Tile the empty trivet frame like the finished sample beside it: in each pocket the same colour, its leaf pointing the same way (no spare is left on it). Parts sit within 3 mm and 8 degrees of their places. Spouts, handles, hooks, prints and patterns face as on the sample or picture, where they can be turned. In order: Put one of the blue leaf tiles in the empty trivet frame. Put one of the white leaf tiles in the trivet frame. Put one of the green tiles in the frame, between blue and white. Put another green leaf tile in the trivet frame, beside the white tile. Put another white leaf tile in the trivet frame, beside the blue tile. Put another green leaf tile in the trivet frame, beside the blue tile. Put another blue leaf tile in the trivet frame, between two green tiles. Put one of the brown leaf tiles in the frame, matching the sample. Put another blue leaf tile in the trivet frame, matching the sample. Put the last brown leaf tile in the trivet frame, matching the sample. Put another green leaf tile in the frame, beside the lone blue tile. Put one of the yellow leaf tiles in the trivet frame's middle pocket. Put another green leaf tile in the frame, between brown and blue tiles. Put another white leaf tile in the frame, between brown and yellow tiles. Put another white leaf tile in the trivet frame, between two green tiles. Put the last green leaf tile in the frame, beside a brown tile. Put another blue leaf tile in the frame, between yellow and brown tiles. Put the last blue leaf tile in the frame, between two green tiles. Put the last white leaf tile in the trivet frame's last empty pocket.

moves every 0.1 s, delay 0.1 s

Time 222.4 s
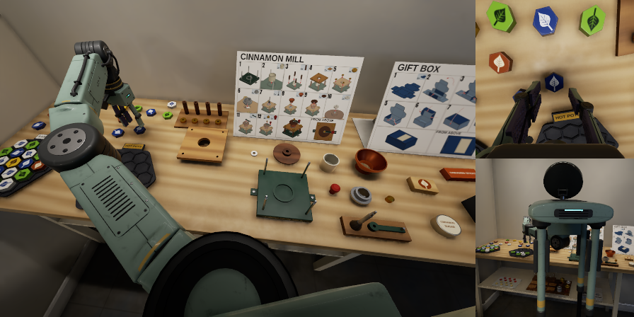C552 R398622392500600499597500475050e429570308 E490552

R500502501501499500500
hold
hold
R499506500500499501500
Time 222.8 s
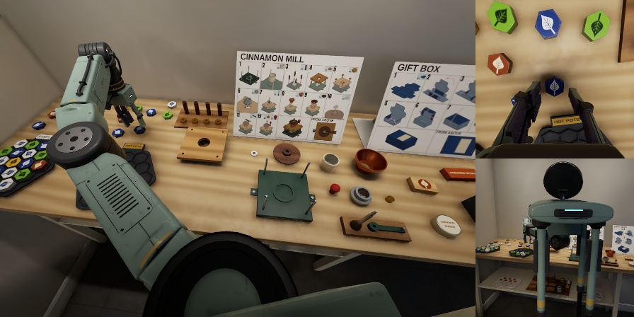C552 R398623393500600500597500477050e429570308 E490552

R499512500
R500515500500499500500
R500513500
R500509500
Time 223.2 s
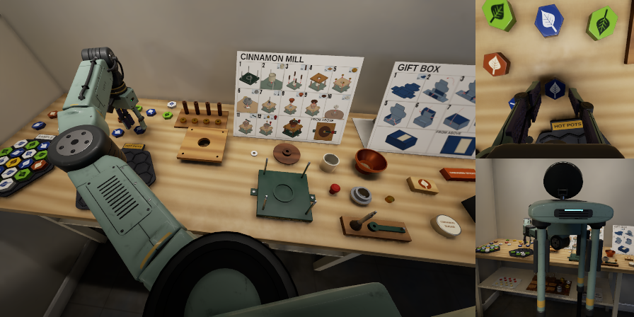C552 R398627392500600500598500478050e428573307 E490552

R500505500500500500480
hold
hold
hold
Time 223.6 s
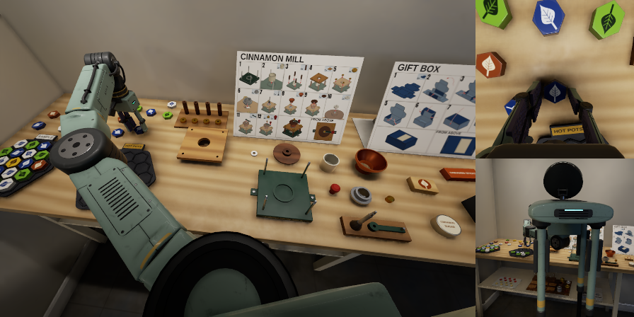C552 R398629392500600500598500479043e428573307 E490552

hold
hold
R500499500
R500494499e499493497
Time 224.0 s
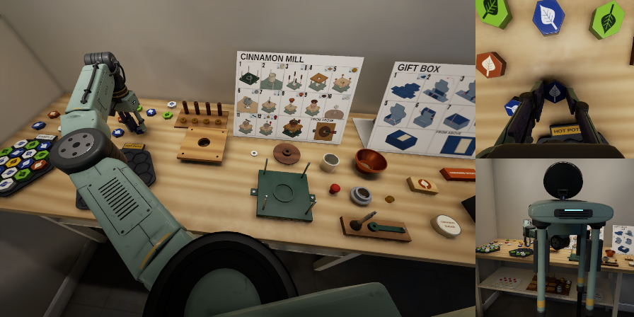C552 R398629393500600500598500479039e428573307 E490552

R499487496
R498479488500496500500
R496476478500491500500
R493477465500486500500
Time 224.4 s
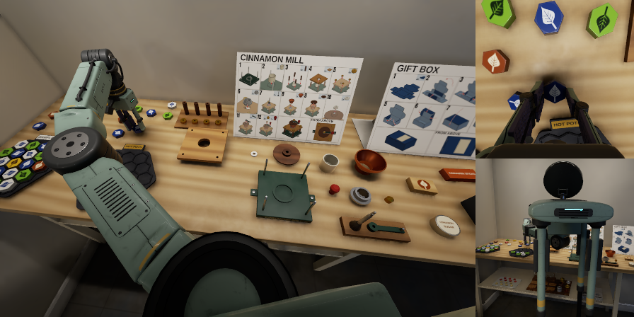C552 R398624389499600500598501482039e424570301 E490552

R492482455500482499500e471491452
R490489448500479499500e472494446
R491496447499478499500e477499448
R490500446499477499500e481501445
